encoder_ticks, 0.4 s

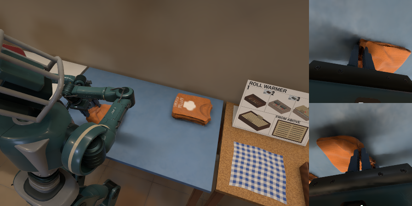R joints 84 -7 -98 99 -104 94 -83, 325 90 892, 18 -14 -97, -15 97 -17, 7. L joints 68 45 -89 102 -104 60 74, 459 129 819, 11 -31 -94, 28 -90 33, 11. Torso joints 389. Base. Camera -192 -567 1808, 63 28 -73, 45 -89 4
3008,1970,932,3171,864,3119,1104,7,2824,2561,1035,3207,870,2734,2892,11,389,0,0,2048

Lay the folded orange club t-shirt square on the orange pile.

3009,1970,932,3170,865,3119,1103,6,2823,2556,1034,3205,868,2734,2891,6,388,0,0,2048
